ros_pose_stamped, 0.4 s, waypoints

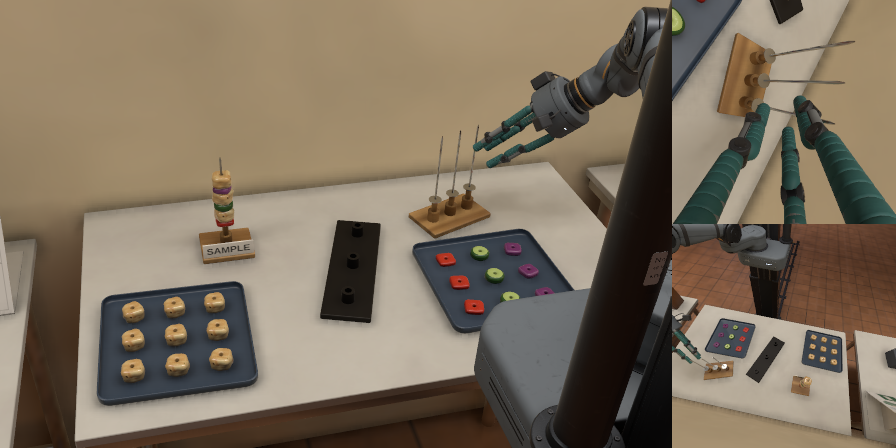R 747 -100 160, 40 58 -71, -6 79 61, 35. Base. Camera -481 524 939, 79 -20 -58, -23 -97 2
pose: {position: {x: 0.7471, y: -0.0996, z: 0.1603}, orientation: {x: 0.039, y: 0.924, z: 0.321, w: 0.204}}
gripper: {position: 0.0346}
base: {forward: 0.0000, left: 0.0000, turn_left: 0.000}

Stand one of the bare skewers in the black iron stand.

pose: {position: {x: 0.7715, y: -0.0770, z: 0.1535}, orientation: {x: 0.044, y: 0.922, z: 0.325, w: 0.204}}
